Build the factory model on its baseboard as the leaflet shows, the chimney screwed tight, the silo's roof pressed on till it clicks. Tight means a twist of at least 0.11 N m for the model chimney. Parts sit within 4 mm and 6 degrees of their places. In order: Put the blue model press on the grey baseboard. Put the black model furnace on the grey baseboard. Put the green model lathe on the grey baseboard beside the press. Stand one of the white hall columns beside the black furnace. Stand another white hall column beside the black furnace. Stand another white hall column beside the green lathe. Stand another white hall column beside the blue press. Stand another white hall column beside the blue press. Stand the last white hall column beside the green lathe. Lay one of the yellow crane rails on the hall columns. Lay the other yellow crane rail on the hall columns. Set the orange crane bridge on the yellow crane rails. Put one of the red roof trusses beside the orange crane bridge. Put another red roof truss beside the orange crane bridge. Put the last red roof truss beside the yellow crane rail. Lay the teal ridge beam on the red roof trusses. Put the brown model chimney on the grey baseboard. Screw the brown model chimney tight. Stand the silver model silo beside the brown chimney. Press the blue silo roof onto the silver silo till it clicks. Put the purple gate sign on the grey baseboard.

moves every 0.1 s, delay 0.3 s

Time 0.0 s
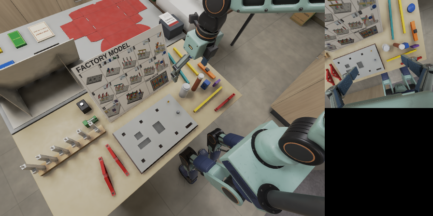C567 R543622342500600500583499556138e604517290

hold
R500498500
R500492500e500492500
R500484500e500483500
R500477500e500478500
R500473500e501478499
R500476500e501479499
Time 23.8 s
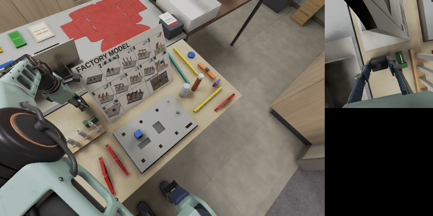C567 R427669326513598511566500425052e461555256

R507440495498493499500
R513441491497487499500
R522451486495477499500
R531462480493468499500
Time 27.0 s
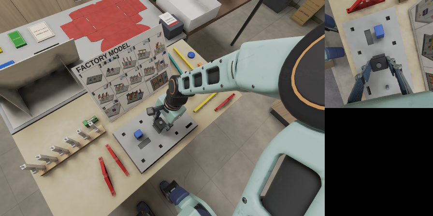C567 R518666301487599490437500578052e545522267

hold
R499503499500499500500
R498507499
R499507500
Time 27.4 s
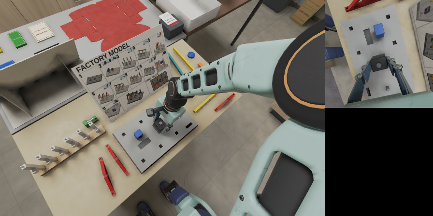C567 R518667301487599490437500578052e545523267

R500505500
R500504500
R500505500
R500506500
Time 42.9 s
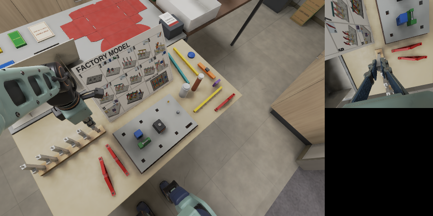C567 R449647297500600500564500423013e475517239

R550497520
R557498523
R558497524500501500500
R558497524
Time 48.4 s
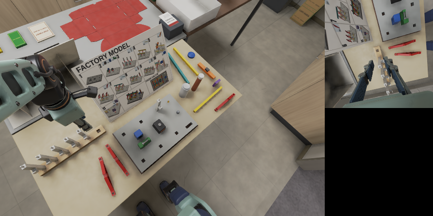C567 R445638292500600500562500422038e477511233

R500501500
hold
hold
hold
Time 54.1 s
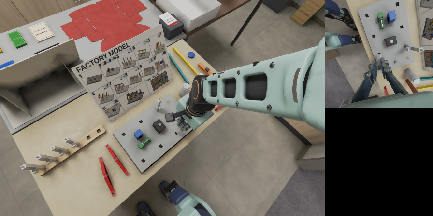C567 R538646294501600500439500579013e538502246

hold
hold
R500503501
R499505501500499500500
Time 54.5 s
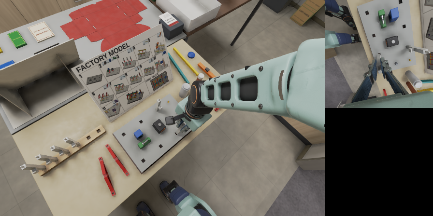C567 R538649294501600500438500578013e539504248

R499505501
R500504500
R500505499
R500506499
R500509500
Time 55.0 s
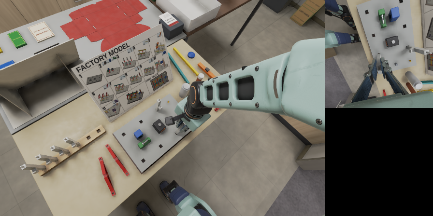C567 R538651294501600500437500578013e539505250

R500511500
R500510500
R500506500
hold
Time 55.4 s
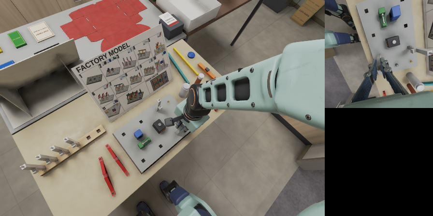C567 R538654294501600500437500578013e539507252

R500502500
hold
hold
hold
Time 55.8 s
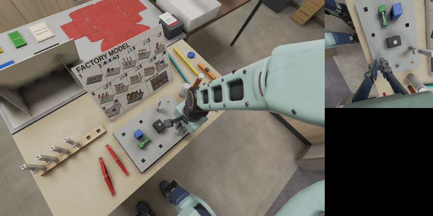C567 R538656294501600500437500578013e539508254

R500502500499500500515
R500502500499500500511
hold
hold
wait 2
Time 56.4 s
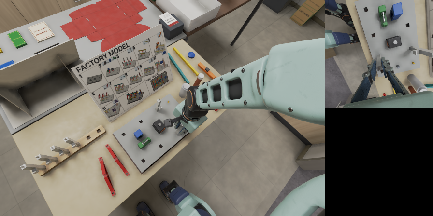C567 R538657294501600499437501577024e539509254

R500495500
R500485500
R498470500500500500514
R493455500
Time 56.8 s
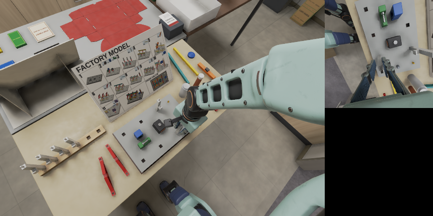C567 R538657294501600499437501577024e539509254

R478457497
R457475494
R441492493
R436499492
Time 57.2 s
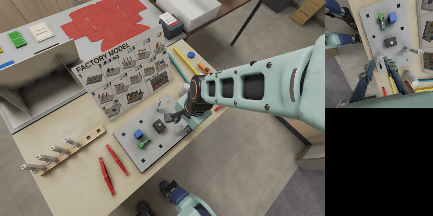C567 R536642294501600500437501578038e538502245

R437500492500500501500
R438500492
R438500492
R438500492
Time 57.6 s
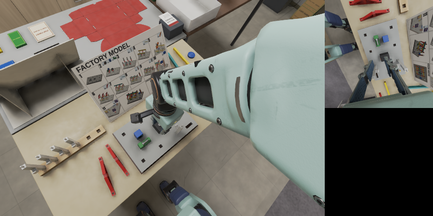C567 R511638290501600500437501578038e528498240

R439500492e471506504
R439500492
R437500492
R438500491
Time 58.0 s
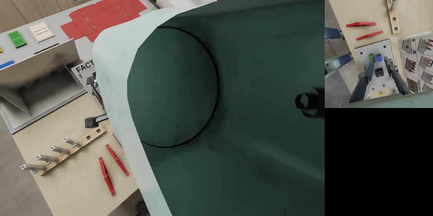C567 R484638287501600500437501578038e517500241

R438500492
R438500492
R438500492
R441500492
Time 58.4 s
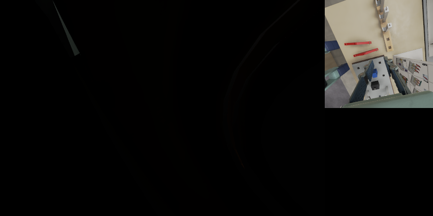C567 R458638283501600500437501578038e503503243

R453504493
R472512496
R490513500
R498507501
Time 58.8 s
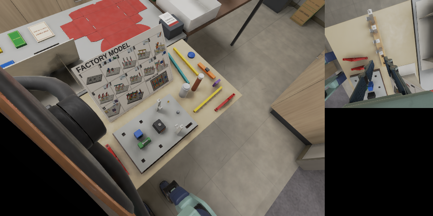C567 R431638280501600500437501578038e489510245

hold
hold
hold
hold
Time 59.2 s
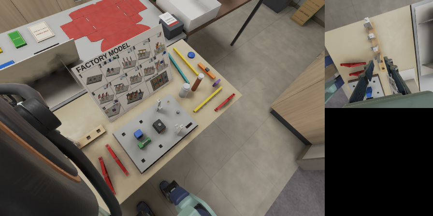C567 R427642279501600500437500578038e484515246

R503507501500501501500
R506515502
R505524502
R502529501
R500529500
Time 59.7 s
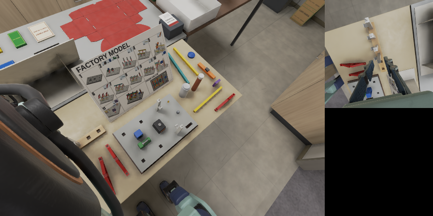C567 R427643279500600500437500578038e484515247

R500522500
R500511500
hold
hold
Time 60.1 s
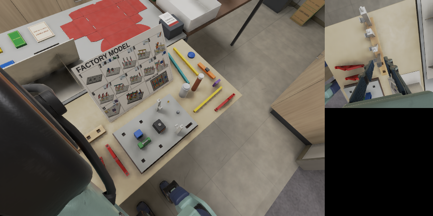C567 R428654280500600500438500578038e481520250

R500500500500500500462
hold
hold
hold
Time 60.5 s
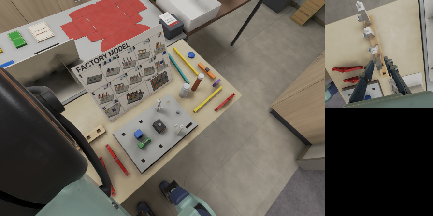C567 R428657280499600500438500578038e480522251

hold
hold
R500499500
R500491500
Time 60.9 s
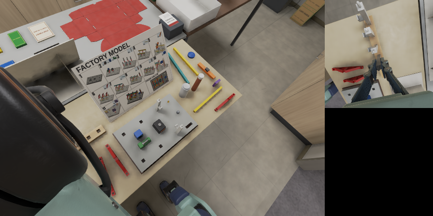C567 R428657280499600500438500578013e480522251

R500482500
R500478500
R501480500
R500487500
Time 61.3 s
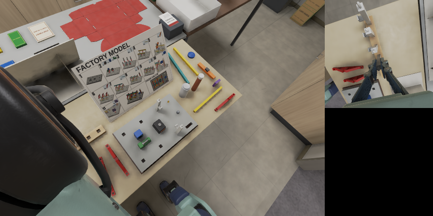C567 R428656280499600500438500578013e480521251

hold
hold
hold
R501490500500501500500
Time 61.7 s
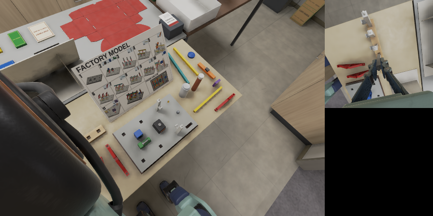C567 R429648280499600500438500578013e483517248

R504479500500504500500
R515472499500514500500
R527472499500526500500
R536482500500534500500
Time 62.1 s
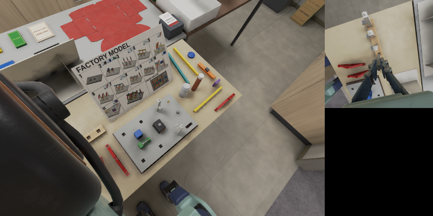C567 R428646280499600500438500579013e484516248

R539494500499537499500
R539500500499539499500
R539500500499539499500
R539500500500538499500
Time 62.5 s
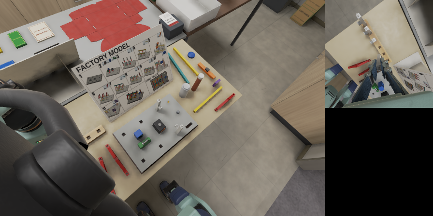C567 R439636279499600501468499595013e492507241

R540500500500539499500
R540500499500539499500
R539500500500538500500
R539500500500538500500
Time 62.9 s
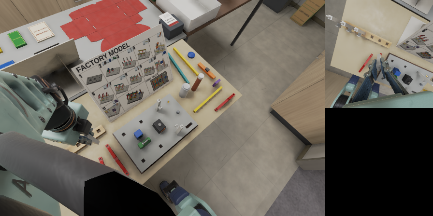C567 R456636279499600500526500596013e497502235

R540500500499538499500
R540500499499539499500
R539500500500539499500
R540500500500538499500
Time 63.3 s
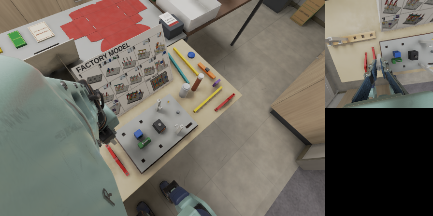C567 R473636279499600501576500565013e502498231

R540500500500538500500
R540500500500539500500
R540500499500539499500
R540500500500538499500
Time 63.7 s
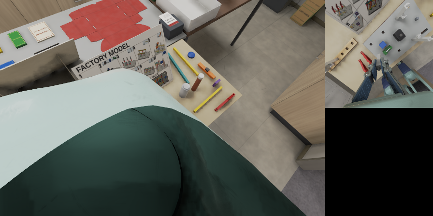C567 R491636279500600500599500512013e507496229

R539503500500538500500
R534516500500533500500
R528529500500527499500
R516531500500516499500
